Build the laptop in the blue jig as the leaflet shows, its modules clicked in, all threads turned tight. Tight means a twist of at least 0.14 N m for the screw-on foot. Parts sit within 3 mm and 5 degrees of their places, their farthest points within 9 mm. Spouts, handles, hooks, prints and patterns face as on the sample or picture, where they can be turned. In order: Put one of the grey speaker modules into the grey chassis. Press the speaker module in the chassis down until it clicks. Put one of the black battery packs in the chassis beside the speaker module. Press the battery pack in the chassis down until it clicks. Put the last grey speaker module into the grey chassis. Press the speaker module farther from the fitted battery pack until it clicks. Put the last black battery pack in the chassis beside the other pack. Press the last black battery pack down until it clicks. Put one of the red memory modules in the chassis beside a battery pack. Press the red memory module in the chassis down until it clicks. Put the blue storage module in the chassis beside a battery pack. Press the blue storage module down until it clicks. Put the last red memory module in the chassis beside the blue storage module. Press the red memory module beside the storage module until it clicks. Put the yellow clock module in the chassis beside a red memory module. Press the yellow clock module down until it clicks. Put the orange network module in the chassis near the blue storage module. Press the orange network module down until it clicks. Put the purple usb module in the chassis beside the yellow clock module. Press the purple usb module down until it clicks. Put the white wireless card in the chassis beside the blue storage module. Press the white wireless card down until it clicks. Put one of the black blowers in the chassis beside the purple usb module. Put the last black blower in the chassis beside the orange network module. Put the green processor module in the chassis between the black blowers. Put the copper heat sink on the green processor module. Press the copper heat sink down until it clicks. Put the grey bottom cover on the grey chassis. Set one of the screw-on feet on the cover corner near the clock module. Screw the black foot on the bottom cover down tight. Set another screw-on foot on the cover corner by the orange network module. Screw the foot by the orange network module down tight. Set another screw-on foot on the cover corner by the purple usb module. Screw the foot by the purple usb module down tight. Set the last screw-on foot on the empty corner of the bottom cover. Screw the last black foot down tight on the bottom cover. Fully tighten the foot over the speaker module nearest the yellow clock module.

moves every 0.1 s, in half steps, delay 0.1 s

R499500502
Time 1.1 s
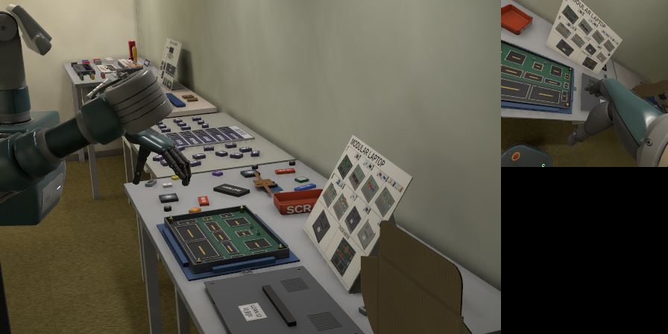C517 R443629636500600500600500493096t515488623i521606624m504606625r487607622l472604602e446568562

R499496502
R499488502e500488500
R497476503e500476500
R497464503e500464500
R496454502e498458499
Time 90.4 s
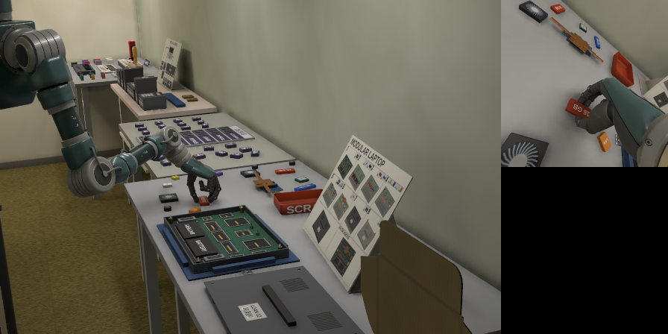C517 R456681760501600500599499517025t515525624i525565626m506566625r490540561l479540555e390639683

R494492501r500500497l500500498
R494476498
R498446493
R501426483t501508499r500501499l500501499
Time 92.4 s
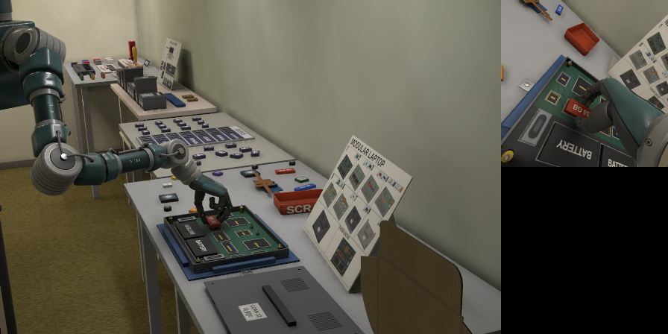C517 R466675698499600500596501530025t515524624i525564626m506566625r490541557l478541552e383618633

hold
hold
Rt502508499m500497499r499501500
hold
hold
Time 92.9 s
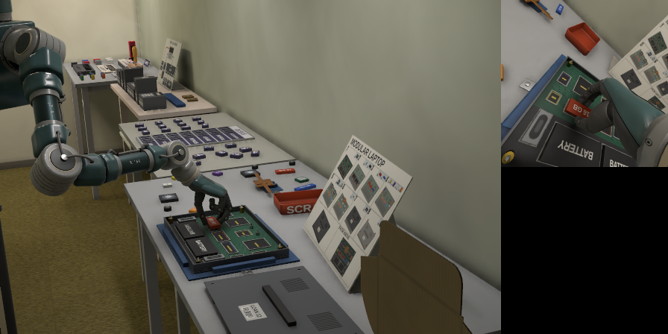C517 R467675698500600500596501530025t515524625i525564626m506565625r490542557l478541552e383618633

hold
hold
R500502500
R501504498
R501506498
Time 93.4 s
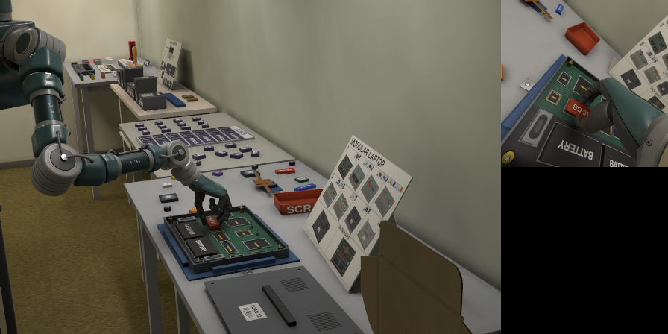C517 R467676697500600500596501529025t515524625i525564626m506565625r490542557l478541552e383618633

R500506500
R499506502
R497504500t501507498i499496499m500498499
R497504500t500502500i500499500m500499500
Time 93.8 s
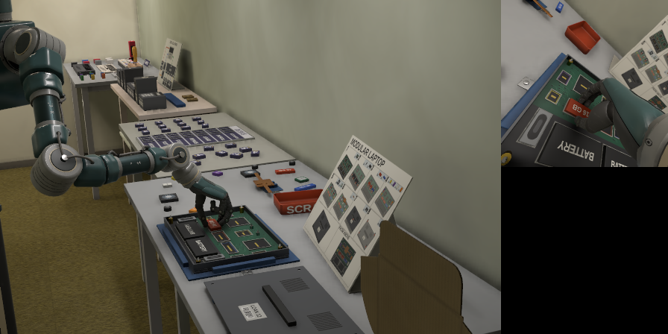C517 R467677697500600500596501529025t515524625i525564626m506565625r490542557l478541552e383619633

Rt500499500i500501500m500501500
Rt500499500i500502500m500502500
R497502500500502500500t500498500i500502500m500503500
Rt500498500i500503500m500503500
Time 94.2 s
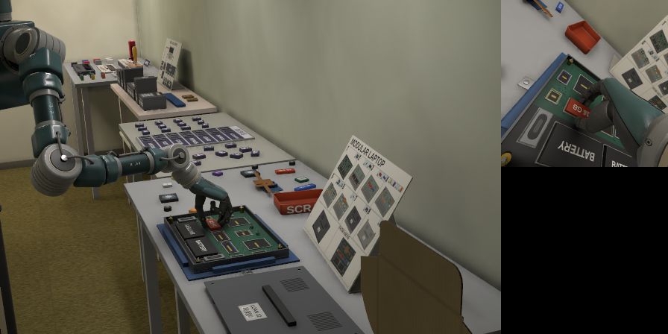C517 R467677697500600500596500529028t515522625i525565626m506567625r490542557l478541552e383619634

Rt500495500i500508500m500505500r500500501l500500501
Rt500498499i499510499r500500503
Rt500500499r500500504l501498505
Ri499506499r500500504
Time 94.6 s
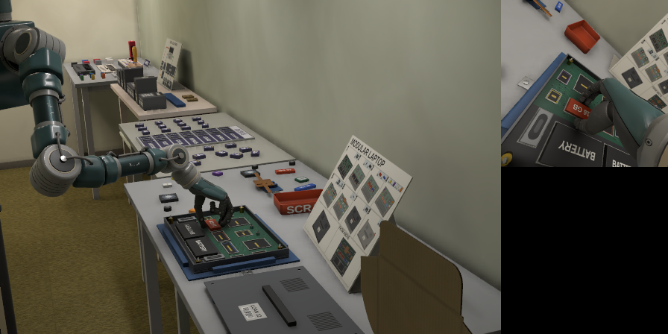C517 R467677697500600500596500529038t515519624i524573625m506571625r490542559l478541553e383619634

Ri499502500r500500503l500500503
R499498502t500501500i500498500r500500502l500500503
R499496502i500496501r500500502
R499488502
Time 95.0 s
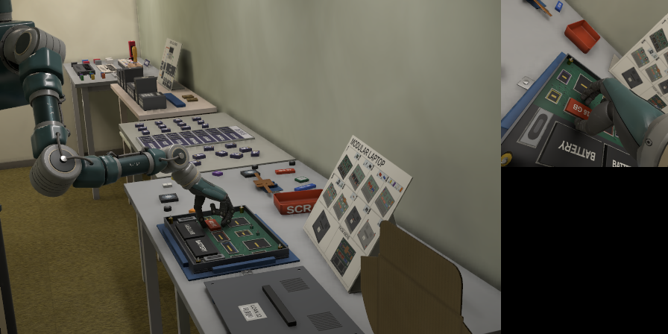C517 R467677697500600500596500529038t515521624i523575625m506572625r490542563l478539558e383619634

R499482502r500499501l501500501
R499482502r500499501
R500488500500498497500
R509490502503498490500r500499501
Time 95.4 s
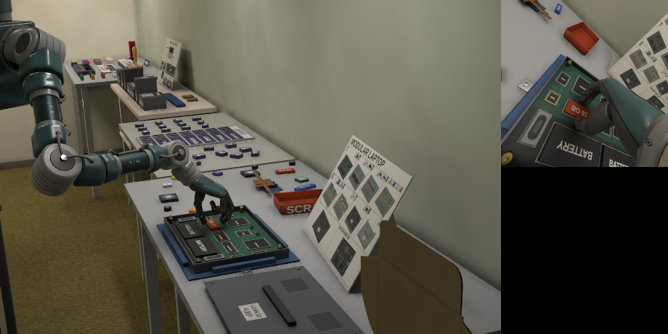C517 R467675697500600500596500529036t515521624i523572626m506572625r490541565l479539559e383618633

R516488505505496481500
R522490508508494478500
R521496506508494478500
R513504503504496485500
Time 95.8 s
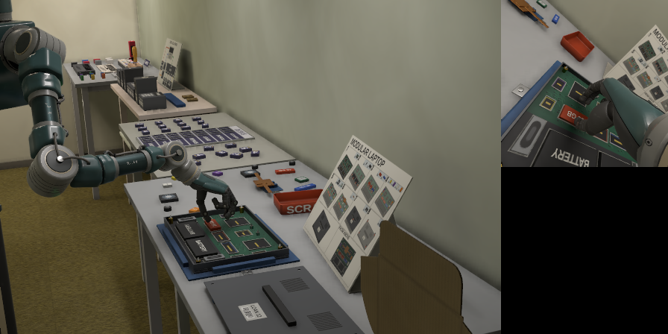C517 R471673698512599504594488532036t515521624i523572626m506572625r490540566l479539559e380620633

R503510503
R500514503
R499518502
R497526500
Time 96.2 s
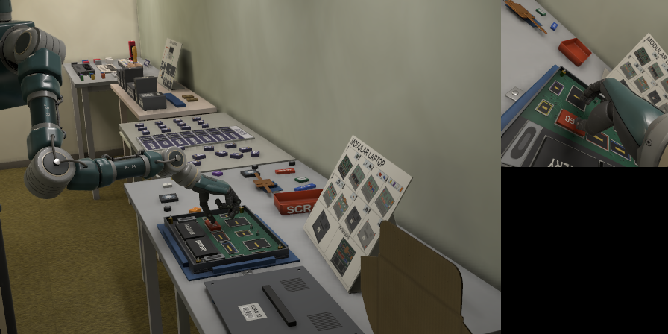C517 R473674699517598506593483533036t515521624i523572626m506572625r490540566l479539559e379620634

R497534500
R498534499t501499502
R500536500
Rt502497502
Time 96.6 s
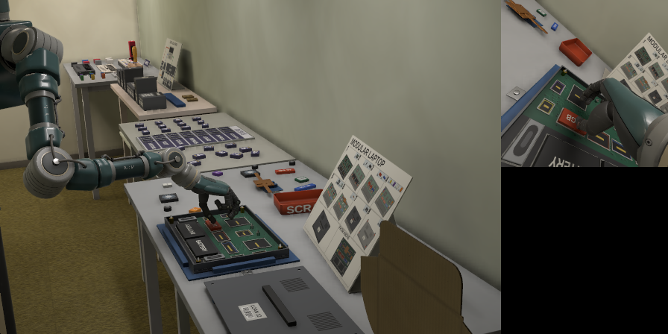C517 R472674699516599506593483533034t514523623i523572626m506572625r490540566l479539559e380620635

Rt502498502
Rt503497502
hold
hold
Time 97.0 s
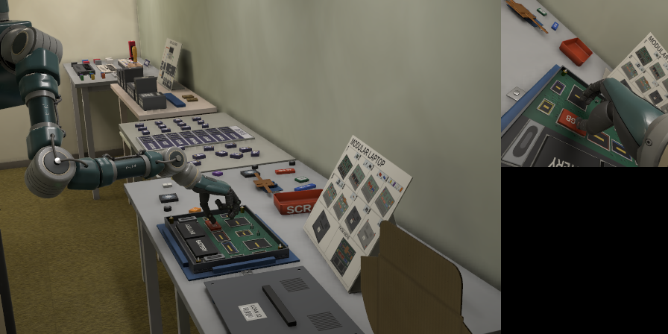C517 R472674699515599506593484533035t513522624i523572626m506572625r490540566l479539559e381620635

R497528497
R497520497t504497502
R498508499
R497496497t504497501
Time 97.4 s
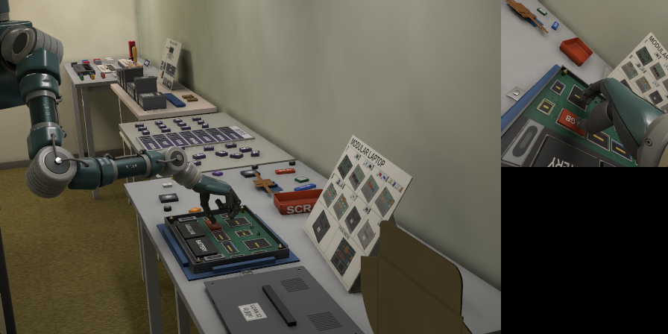C517 R473674699515599505593484533035t514522625i523572626m506572625r490540566l479539559e381620634

R497484500501508496500
R497470503501514496500
R512458510501528498500t498501499
R527456511500540500500
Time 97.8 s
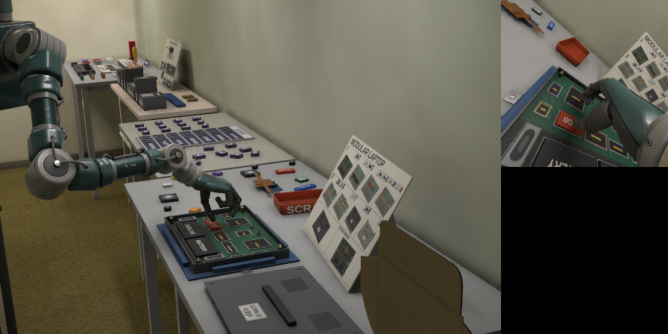C517 R473670699517598505595483527038t518519626i523572626m506572625r490540566l479539559e378623637

R531468512500536500500
R527482509500522500500t499501499
R515494504498510499500
Re510498503
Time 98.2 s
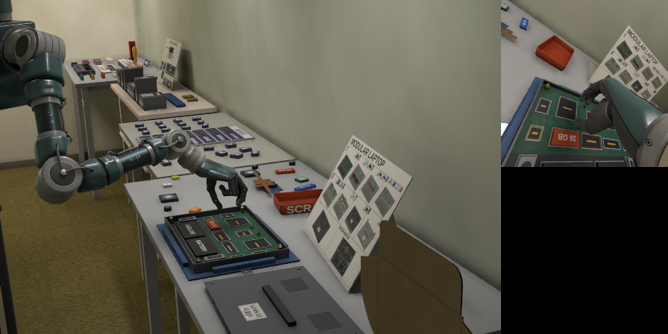C517 R479664701517598502598483506036t516521624i523572626m506572625r490540566l479539559e381629647

hold
hold
hold
B503499502
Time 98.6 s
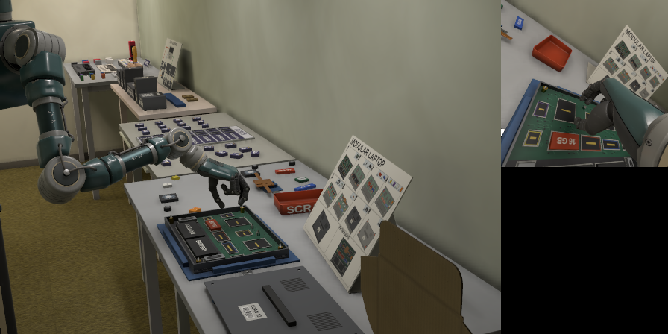C517 R479664700518598501598482506036t515521624i523572626m506572625r490540566l479539559e381629646

B511498510
B524496521
B538495532
R504504508499500502500 B549494540
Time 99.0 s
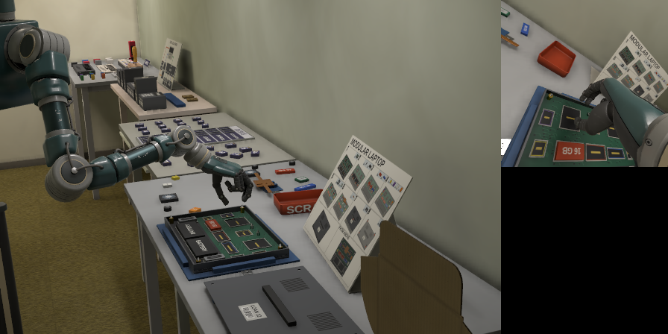C517 R485664712518598502598482510036t515521624i523572626m506572625r490540566l479539559e391629654

B555494546
B558494549
B557494549
B553495545
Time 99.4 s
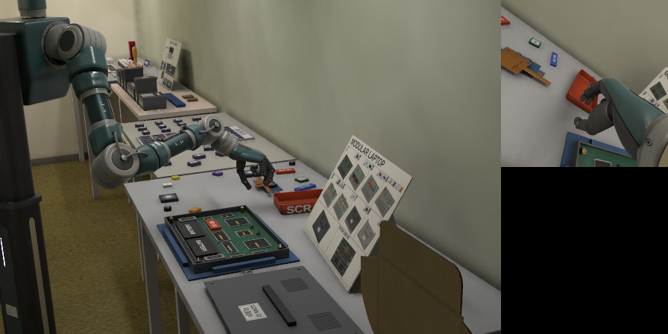C517 R500664750517598504596483523036t515521624i523572626m506572625r490540566l479539559e414629679

B546495539
B536496531
B524497521
B511499509
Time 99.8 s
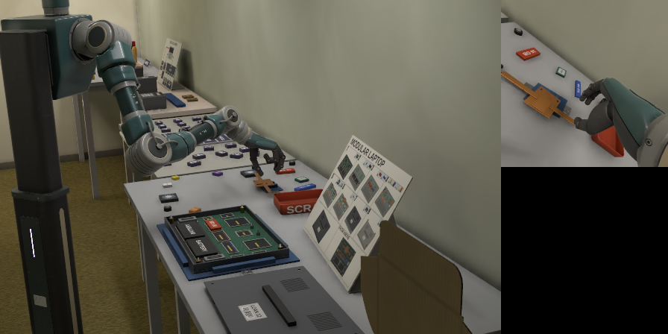C517 R507665778516599505593483532036t515521624i523572626m506572625r490540566l479539559e427629698

hold
hold
hold
hold
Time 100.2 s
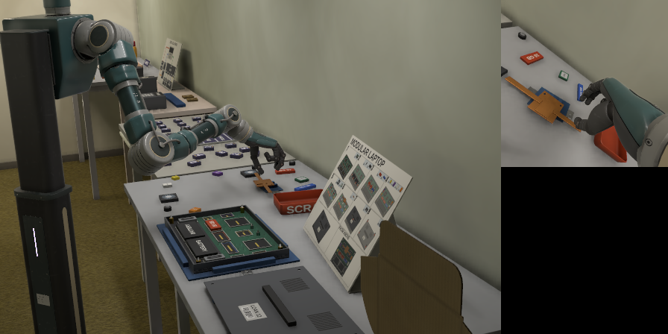C517 R506664777517598506593483532036t515521624i523572626m506572625r490540566l479539559e427629699

hold
hold
hold
hold
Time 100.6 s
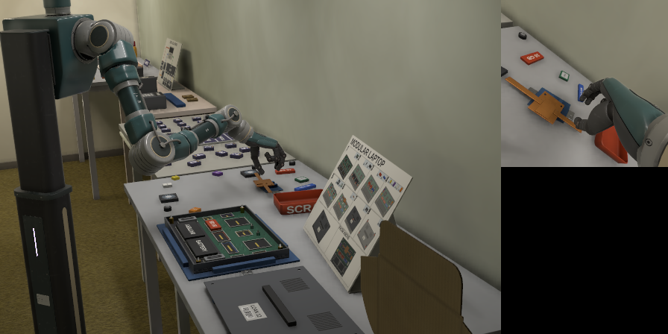C517 R507664778516598506593483532036t515521624i523572626m506572625r490540566l479539559e428629699

R507500503500508500500
R519500508500518503500
R528502513499534504500
R533504514498546506500
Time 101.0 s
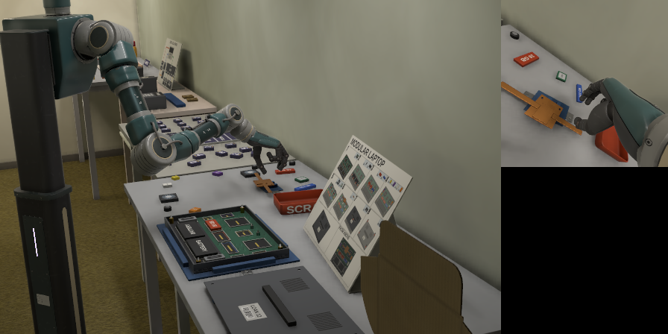C517 R511664779516599504596484521036t515521624i523572626m506572625r490540566l479539559e429631706

R533504516498554509500
R535502518498554509500
R536502516499554507500
R534502515501554506500
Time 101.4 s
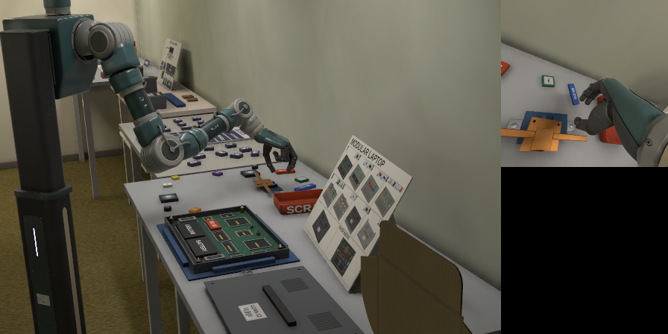C517 R518665782510599498598490484036t515521624i523572626m506572625r490540566l479539559e432636726

R536502513502554507500e535490590
R536504513502554507500e539482588
R536506513502554507500e542476588
R533510514502554507500
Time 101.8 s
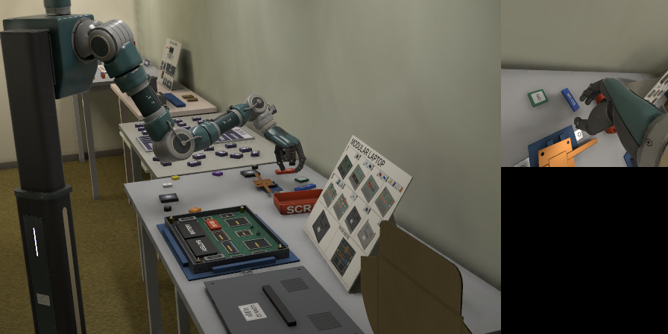C517 R526667785504600498585495448036t515521624i523572626m506572625r490540566l479539559e439633744

R530514511503554505500
R527520509503552505500
R516522505503538503500
R507518503502524501500
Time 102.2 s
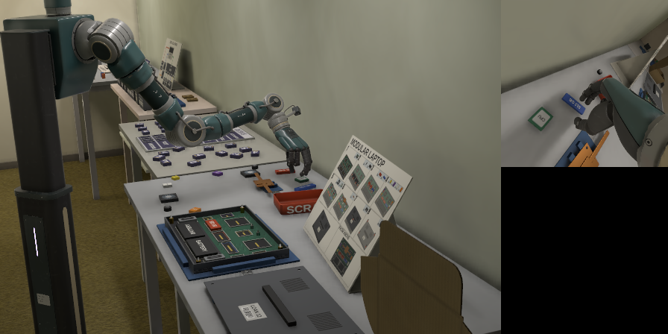C517 R532671787500600500563500422036t515521624i523572626m506572625r490540566l479539559e446626759

R500510500
R498502499
hold
hold
hold
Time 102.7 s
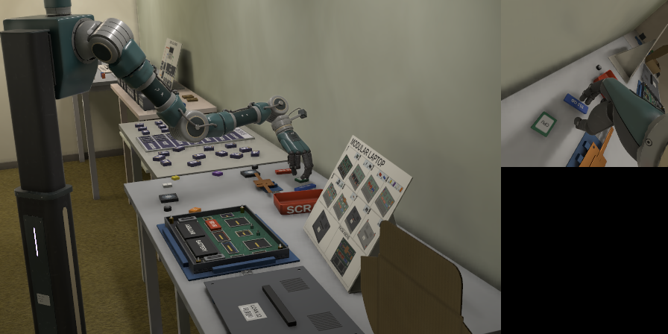C517 R532672787500600500559500419036t515521624i523572626m506572625r490540566l479539559e447625760

hold
R496498499
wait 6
R506504489500502500500
R512514482
R517526475500502500500
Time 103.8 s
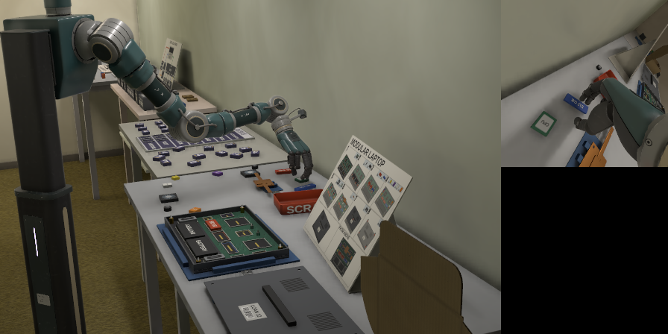C517 R533673786500600500559500419036t515521624i523572626m506572625r490540566l479539559e447624760

R515534479501502498500t500502500i500496499m500498500
R508532483t500504500i500494499m500496500
R501524493i500494500m500496500
R497514497t499504500m500496500
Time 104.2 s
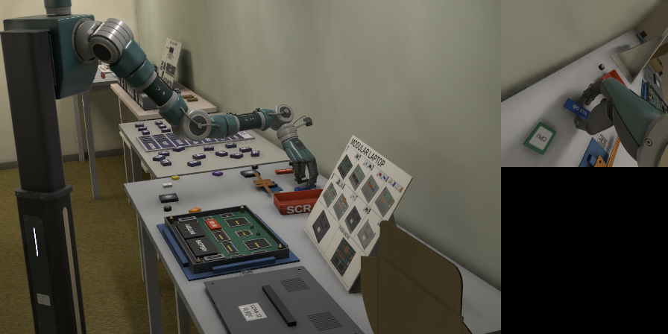C517 R536679782500600500558500418030t516524624i523568625m506569625r490540566l479539559e449624759

Rt499503500i500496500m500496500
Rt500503500i500495500m500496500
R497502500t500504500i500495500m500496500
Rt500504500i500495500m500496500
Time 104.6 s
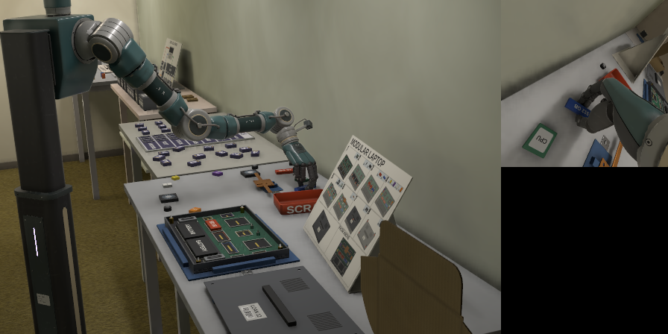C517 R536680782501600500558500418022t515527624i523564626m506565625r490540566l479539559e449623759

Rt500504500i500494499m500496500
Rt500501500i500498499m499500500
Rt500505499i500497499m500499499r500500499
Rt501508498i499496499m500498499r500500497l500500497
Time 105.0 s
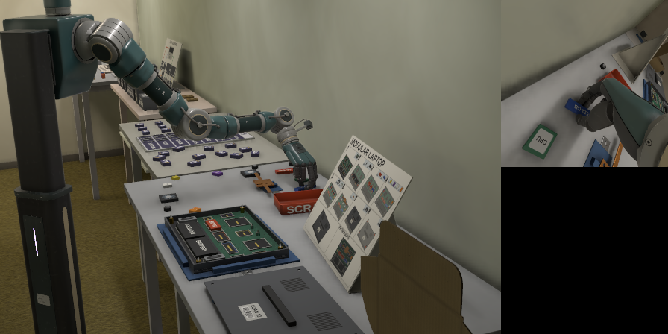C517 R537681782501600500558500418019t515529625i524562625m506563625r490540565l479539559e449623760

R496494499t501507498
R496482499t501507498i499495499m500496499r500500497
R497460495r500500497l501501498
R497432485500496500500
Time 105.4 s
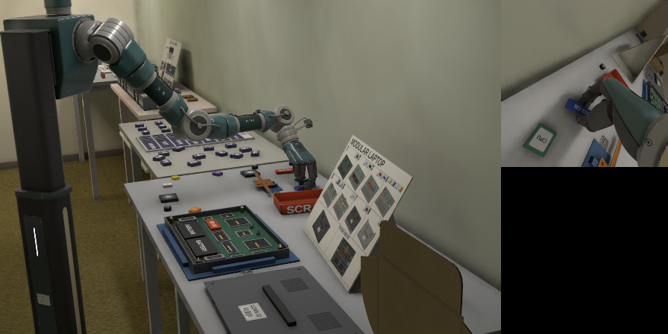C517 R536677782500600500558500418018t515529624i523562626m506562625r490540562l479539556e449624759

R497430456500486500500r500500497l501501498
R494448418500470500500
R492474388500458500500r500501498l500500498
R491486377500452500500e468526364
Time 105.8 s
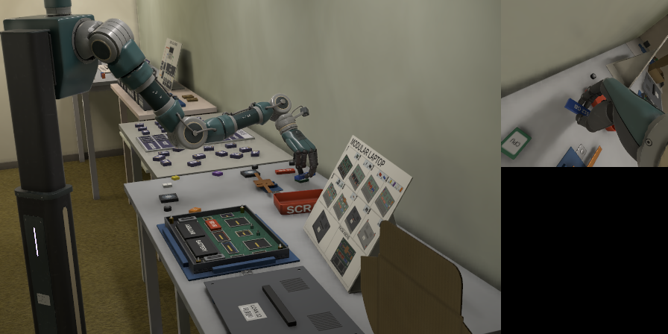C517 R535667769500600500571500430018t515529624i523562626m506562625r490541559l479540554e445630743

R493492378500450500500
R491498380500450500500r500501499l500501499
R489498380503450500500
R484498379503450500500
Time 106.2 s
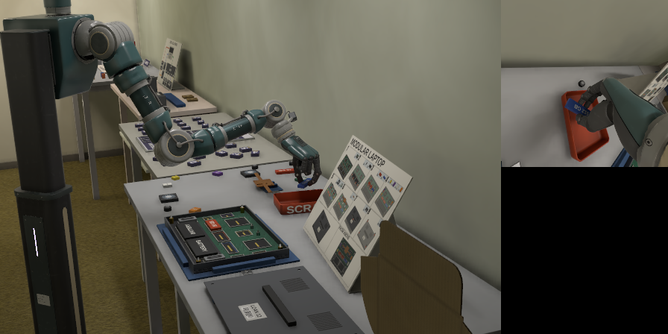C517 R534666745500600500591500459018t515529624i523562626m506562625r490542558l478541552e437631717

R480496378501450498500
R475498382500450497500
R465498384500450500500
R458498386500450500500
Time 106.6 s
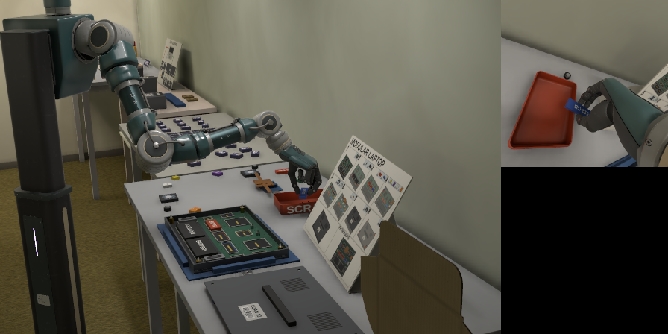C517 R530666721500600500600500494018t515529624i523562626m506562625r490542558l478541552e427625693

R450496390501450498500
R443498395501450498500
R435498399500458500500
R430498405500474500500
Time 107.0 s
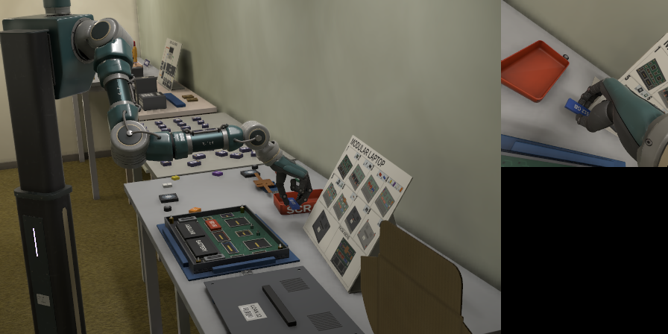C517 R519666700500600500596500527018t515529624i523562626m506562625r490542558l478541552e415614675

R424498413500486500500
R417498418e424484480
R415498421e418498496
R411500423e420498500
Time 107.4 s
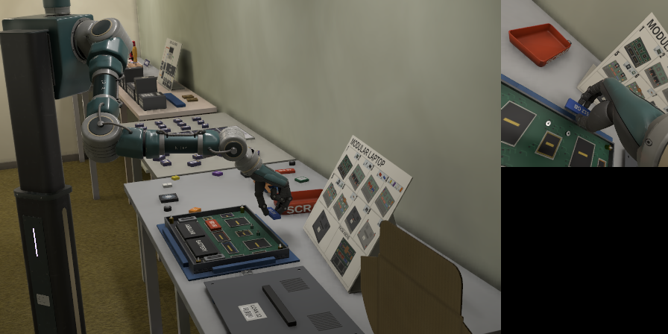C517 R503666682500600500594500533018t515529624i523562626m506562625r490542558l478541552e399610669

R412500424
R412502424
R420506430
R431514442
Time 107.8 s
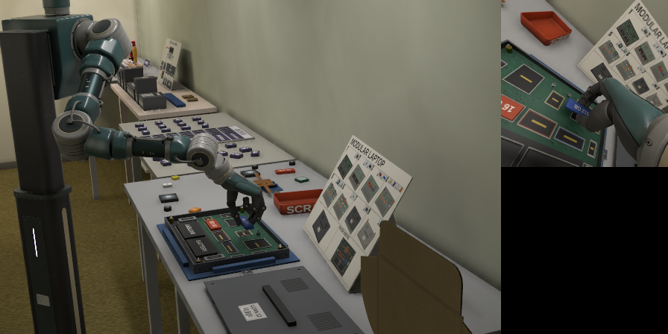C517 R487666666500600500594500533018t515529624i523562626m506562625r490542558l478541552e384606669

R451518458
R472522477
R488518493
hold
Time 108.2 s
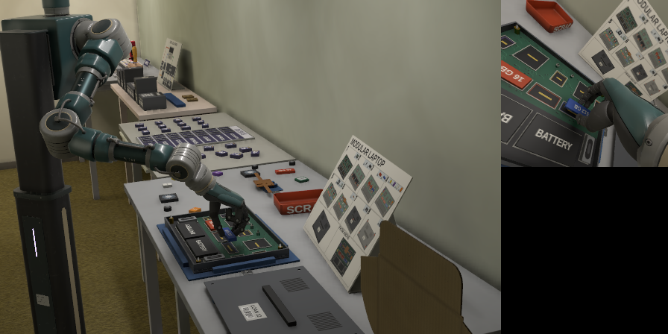C517 R480670660500600500594500533018t515529624i523562626m506562625r490542558l478541552e379606670

hold
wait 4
R502498504
hold
R501500506
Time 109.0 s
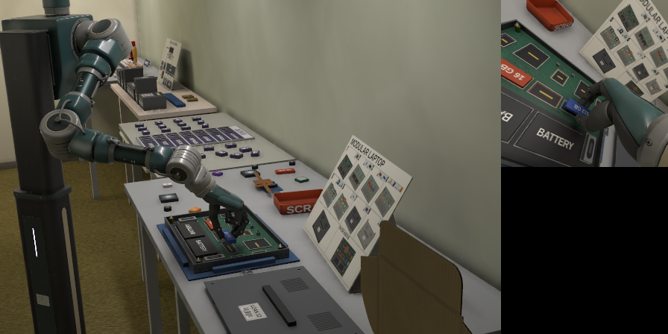C517 R480671660500600500594500533018t515529624i523562626m506562625r490542558l478541552e380606670

R499500504
hold
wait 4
R500508503
R502518501500502500500
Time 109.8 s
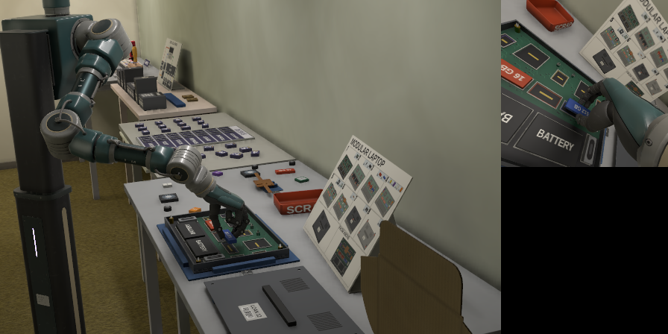C517 R480671660500600500594500533018t515529624i523562626m506562625r490542558l478541552e380607670

R502524501
R502522501
R500518503
R500512503
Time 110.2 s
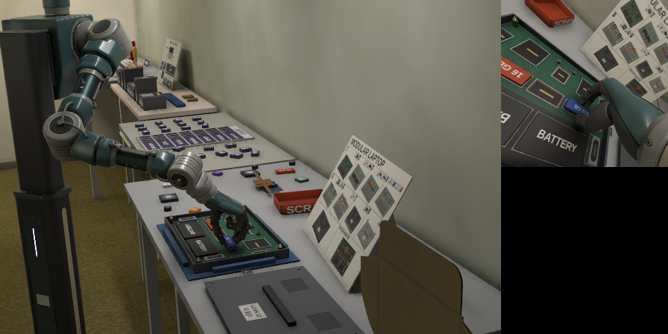C517 R481676660500600500595500532018t515529624i523562626m506562625r490542558l478541552e381609671

R499508502
R499506502t501505499i500497499m500497499
Rt500502500i500499500m500499500
R499502504t500499500i500501500m500501500
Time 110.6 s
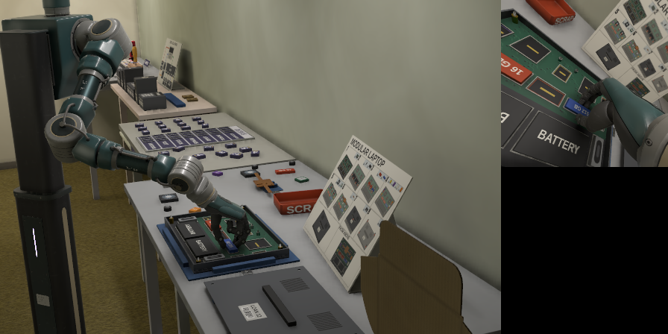C517 R481677660500600500595500532018t515529624i524562626m506562625r490542558l478541552e381609672

Rt500499500i500502500m500502500
Rt500498500i500502500m500502500
Rt500498500i500503500m500503500
Rt500496500i500505500m500504500
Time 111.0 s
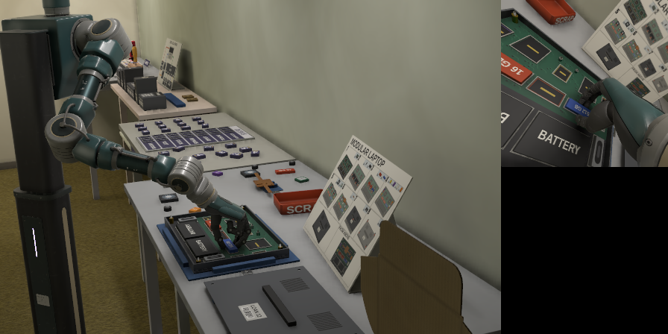C517 R481677660500600500595500532022t515527624i523563625m506564625r490542558l478541552e381609672

Rt500496500i500506500
Rt500496500i500505500
Ri500504500
Rt501498500
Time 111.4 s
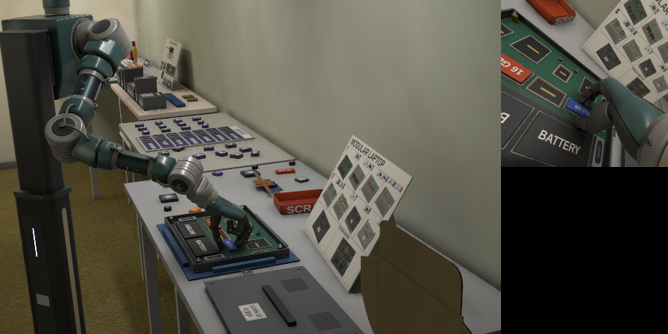C517 R481678660500600500595500532030t515523624i523569625m506567625r490542558l478541552e381609672

R499498502i500502501
R499496502
R499490502t500501500i500500501
R500482503t500503500
R500482503i500499499m500501500r500500502l500498502
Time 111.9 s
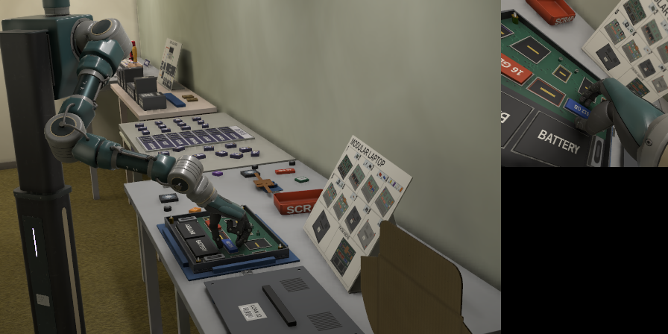C517 R481676660500600500595500532031t515523624i523570626m507568625r490542558l478541552e381609671

R500486503500502497500l500498503
R507488503503500490500r500499506l500499502
R513488506505500481500l500500502
R519494508508498478500r500499505
